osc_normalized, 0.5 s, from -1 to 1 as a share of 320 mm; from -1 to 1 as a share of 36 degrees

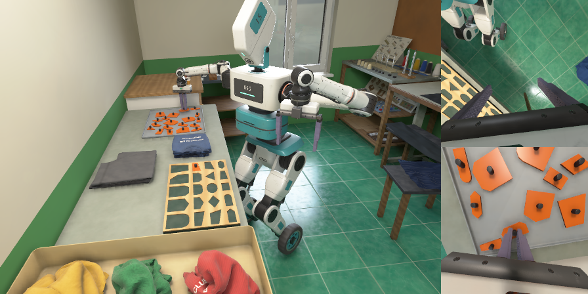R 75 -720 815, 0 0 -100, 60 -80 1, 13. L 320 430 1014, 0 0 -100, -35 94 0, 128. Base. Camera 1172 1007 1529, -56 -69 -46, -76 65 -4

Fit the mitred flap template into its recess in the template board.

[0.131, 0.219, 0.203, 0.012, 0.001, 0.192, 0.90, 0.000, 0.000, 0.000, 0.000, 0.000, 0.000, -1.00, 0.000, 0.000, 0.000]
